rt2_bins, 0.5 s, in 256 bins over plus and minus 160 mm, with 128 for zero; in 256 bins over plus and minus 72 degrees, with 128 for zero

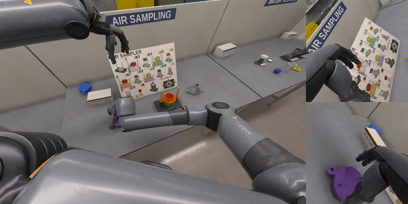R 349 268 54, 0 0 -100, 43 90 0, 96, tips 16 -13 122, 29 106 123, 6 107 124, -13 40 66. L 500 238 355, 1 0 -100, -98 17 -1, 70, tips 16 -3 124, 27 -90 125, 6 -90 125, -13 -40 67. Base. Camera 121 15 591, 57 12 -81, 20 -98 0

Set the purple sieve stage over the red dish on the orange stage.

0 128 128 104 128 128 128 1 128 128 128 128 128 128 128 128 128 128 128 128 128 128 128 128 128 128 68 128 128 128 128 128 128 128 128 128 128 128 128 128 128 128
